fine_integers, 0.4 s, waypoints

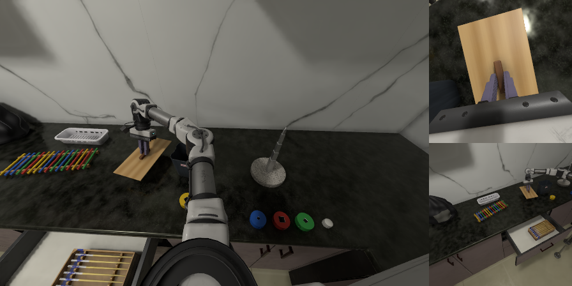R 815 204 959, -33 20 -92, 51 86 0, 16. Base. Head -14 43. Camera 251 -20 1479, 71 -17 -68, -24 -97 0
81522,20394,95923,-7350,-26598,-1499,1556,0,0,0,-2394,7488

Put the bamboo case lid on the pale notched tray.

75896,23176,96562,-1219,-27420,-201,0,-36,11,1,-2387,7490
